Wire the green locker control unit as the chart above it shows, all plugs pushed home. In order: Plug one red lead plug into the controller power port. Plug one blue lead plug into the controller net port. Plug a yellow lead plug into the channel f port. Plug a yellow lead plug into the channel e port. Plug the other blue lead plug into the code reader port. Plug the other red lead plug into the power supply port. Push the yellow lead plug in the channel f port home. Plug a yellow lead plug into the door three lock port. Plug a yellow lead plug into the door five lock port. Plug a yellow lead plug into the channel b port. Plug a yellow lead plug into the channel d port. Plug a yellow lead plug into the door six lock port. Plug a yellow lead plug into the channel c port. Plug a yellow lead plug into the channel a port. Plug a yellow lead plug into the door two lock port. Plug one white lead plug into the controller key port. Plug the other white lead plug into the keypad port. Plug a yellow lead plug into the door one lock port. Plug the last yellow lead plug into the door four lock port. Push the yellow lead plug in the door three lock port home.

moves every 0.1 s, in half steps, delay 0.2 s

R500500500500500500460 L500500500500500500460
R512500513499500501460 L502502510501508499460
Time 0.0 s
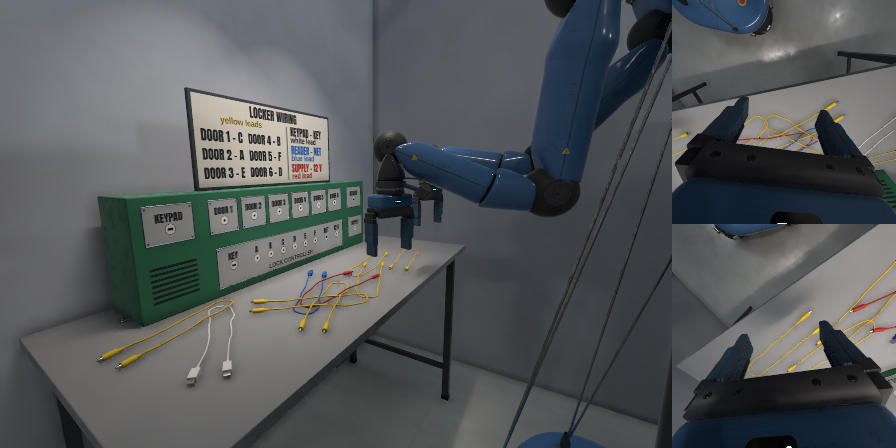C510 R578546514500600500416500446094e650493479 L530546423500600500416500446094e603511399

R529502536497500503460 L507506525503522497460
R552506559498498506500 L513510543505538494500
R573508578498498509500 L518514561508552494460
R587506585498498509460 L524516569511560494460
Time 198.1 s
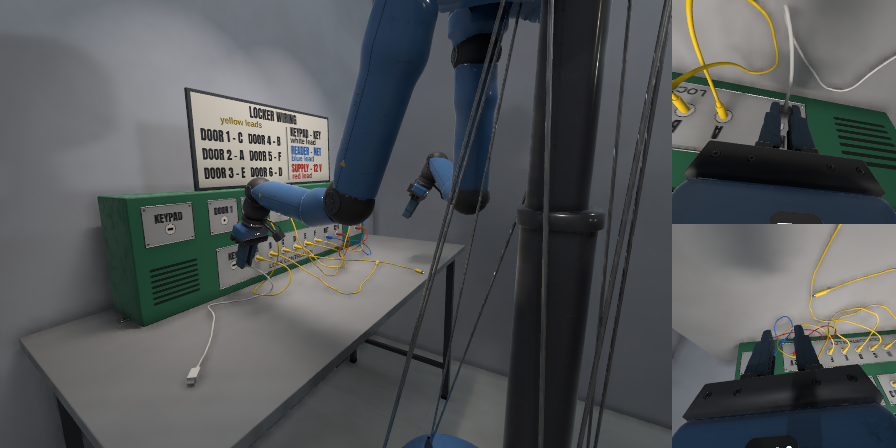C510 R567544549458588521456500410029e591519461 L430566466468592522443499418015e506513397

hold
hold
hold
hold
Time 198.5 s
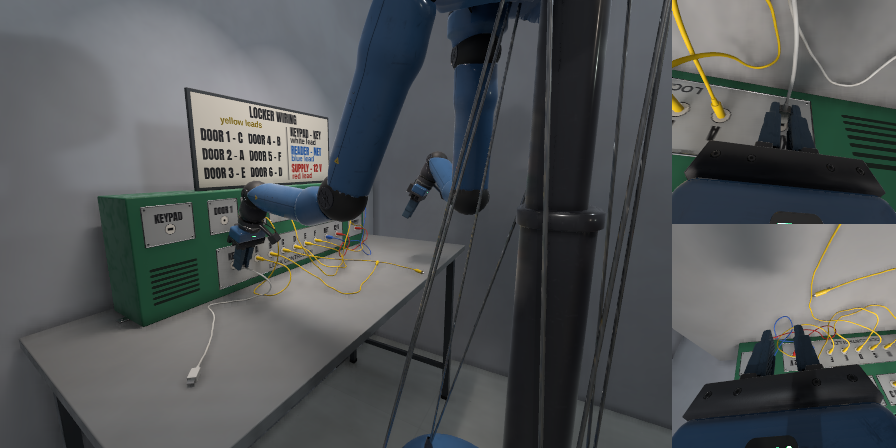C510 R567544549458588521456500410029e591519461 L428567468468592522443500418015e504511399

L499500501
L496502504
L495500506
L495500506
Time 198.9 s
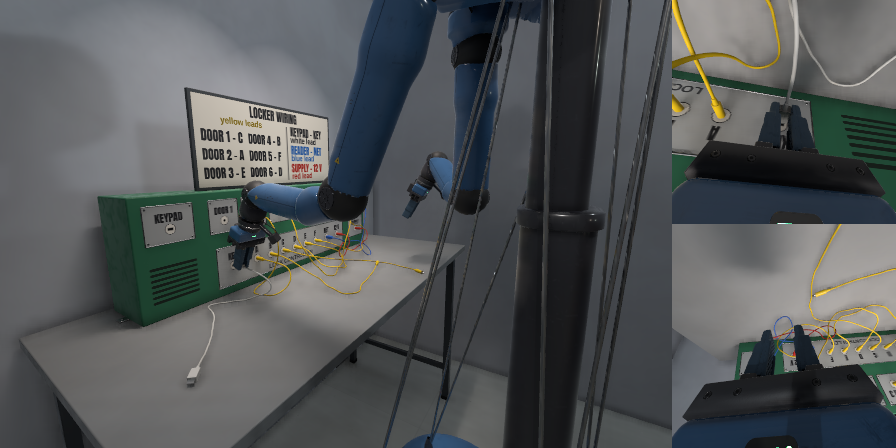C510 R567544549458588521456500410029e591519461 L428567468468592522443500418015e503511399

L492500506
L488500508
L484500509
L480500514
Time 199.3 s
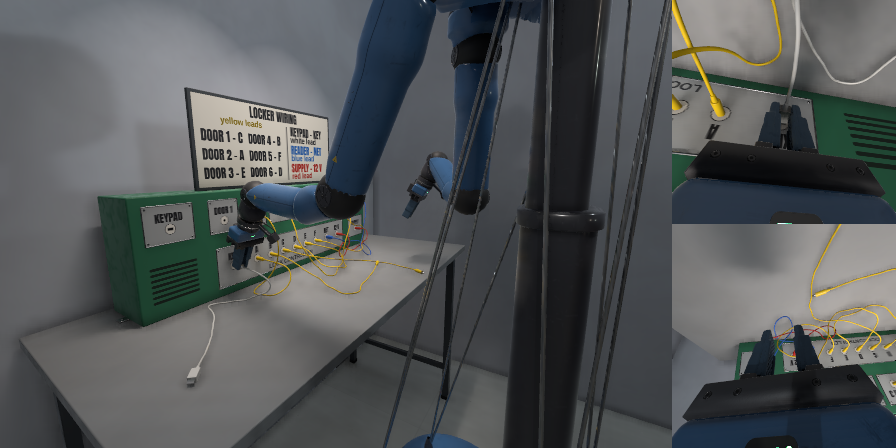C510 R567544549458588521456500410029e591519461 L427568469468592522443500418015e502510400

L475500516501500501500
L474500517
hold
hold
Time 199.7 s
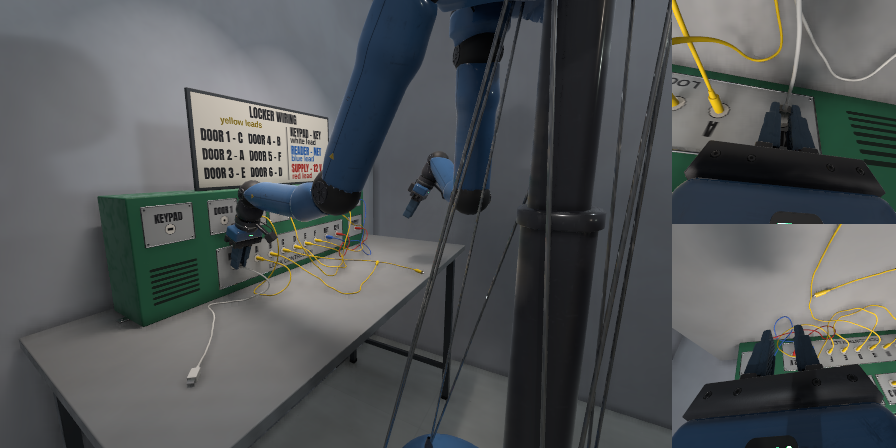C510 R568544548457588521456500410029e591519461 L425567470469593521443500418015e500509402

L489500506
L499500499
L501500499
hold
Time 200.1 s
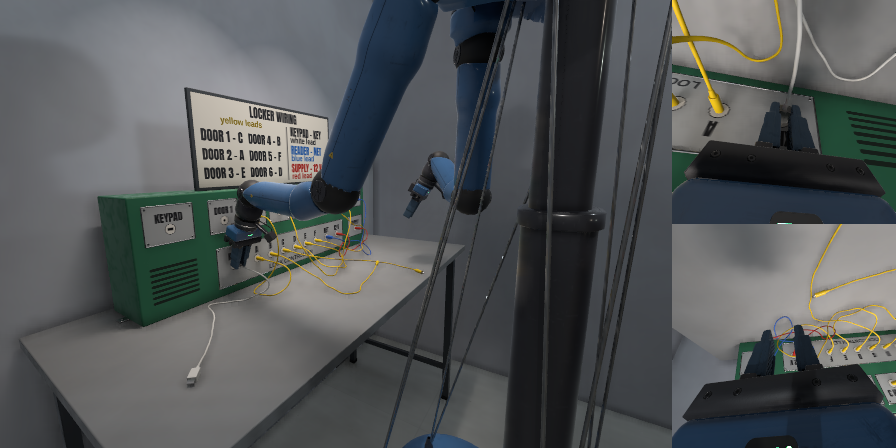C510 R568544548457588521456500410029e591519461 L425567470469593521443500418015e500509402

hold
L500500500500500500515
hold
hold
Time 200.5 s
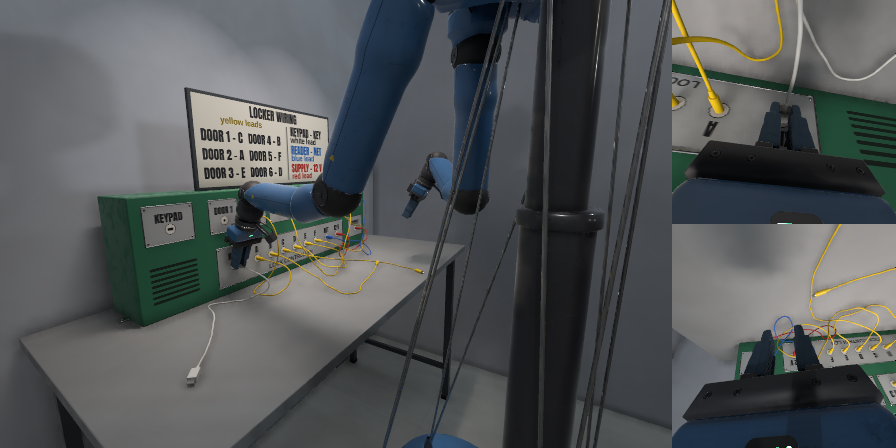C510 R567544549458588521456500410029e591519461 L425568470468592522443500418015e501510401

hold
hold
hold
hold
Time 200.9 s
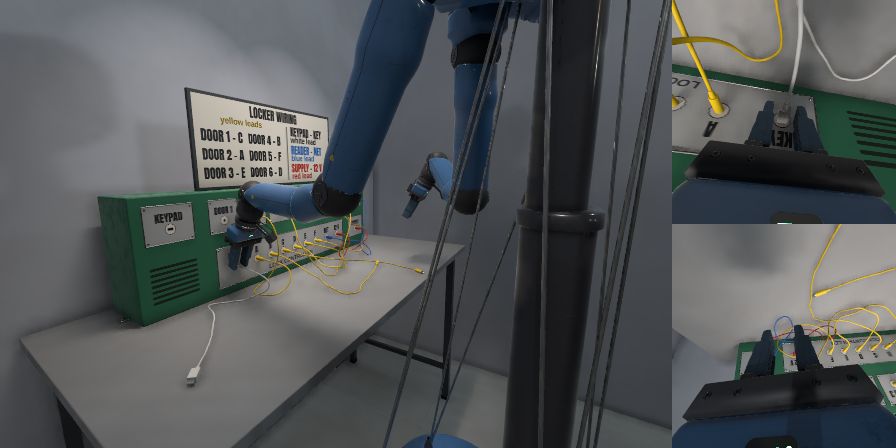C510 R567544549458588521456500410029e591519461 L425568470468592522443500418030e501510401

hold
L507474495
L513452485500498500503
L509452454501480496500
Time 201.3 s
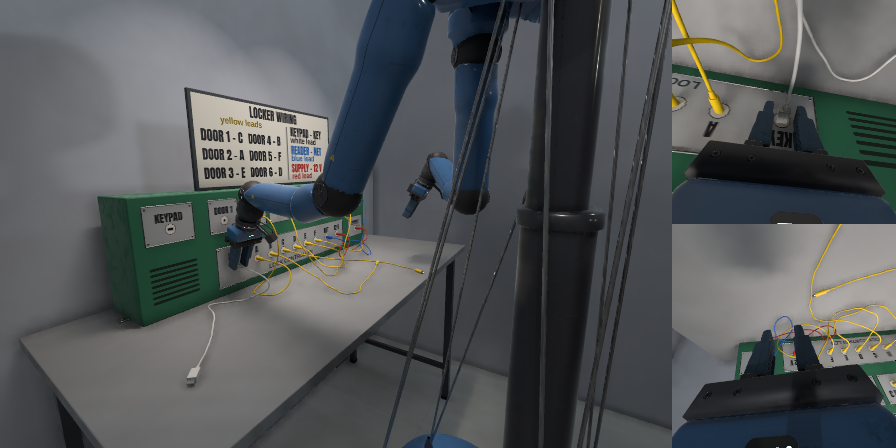C510 R567544549458588521456500410029e591519461 L425567470468592522443500418030e502510401

L498466421499460492500
L486490402498446490500
L477510394499436489500
L478520392498432490500
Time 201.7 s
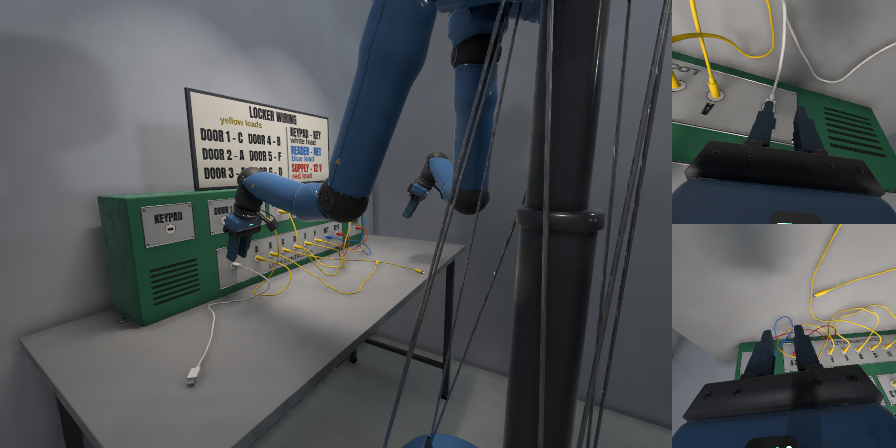C510 R567545549458588521456500410029e591519461 L427558460468593517456501410033e504512396

L484520392497432492500
L489518394498432493500
L495516394497432495500
L501516394496432496500
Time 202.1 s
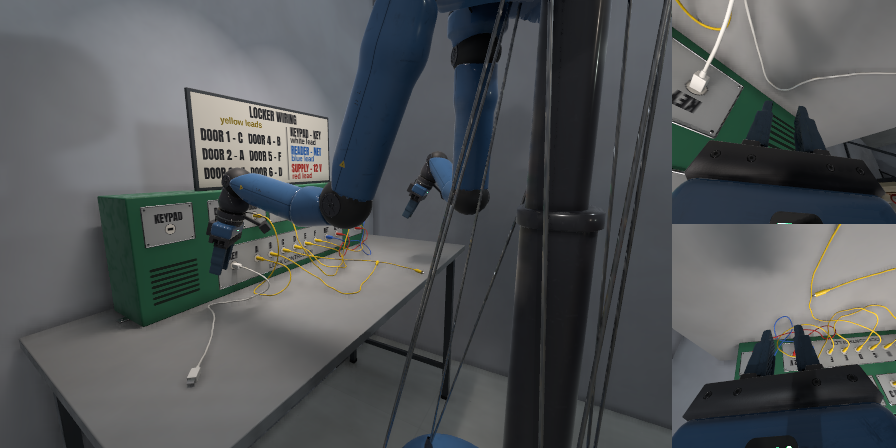C510 R567544549458588521456500410029e591519461 L422562437470596501505502400033e505514390

L505514398496432499500
L509512399496432499500
L514512400494432500500
L518512404493432502500
